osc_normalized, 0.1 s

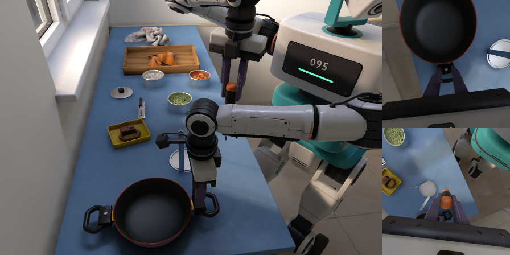R 339 -131 266, -1 0 -100, -34 94 0, 28. L 542 -39 79, 0 -1 -100, -55 -83 1, 28. Base. Camera 856 266 660, -53 -57 -63, -74 67 2

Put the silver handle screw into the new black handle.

[0.137, 0.064, 0.008, 0.000, 0.000, 0.000, 0.71, -0.008, 0.017, 0.036, -0.072, 0.023, -0.149, 0.50, 0.000, 0.000, 0.000]
